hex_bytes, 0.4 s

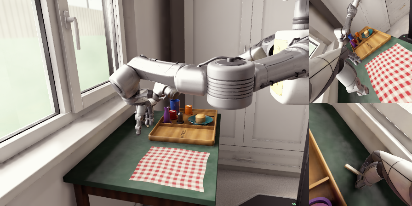R -70 488 1224, 0 100 0, -98 0 -21, 0, tips 18 40 122, 19 64 123, 7 47 74, -11 44 65. L -55 339 818, 0 100 1, -32 1 -95, 83, tips 11 -2 134, 26 -100 136, 7 -101 135, -11 -43 71. Base. Camera 1242, -1 29 96, 100 5 0

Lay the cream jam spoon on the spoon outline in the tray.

81B7BD68E800800800FEF8008008008008008008008007E880080D7F47FE7FC7FF800800800346800800800800800800800800800800800800800800800
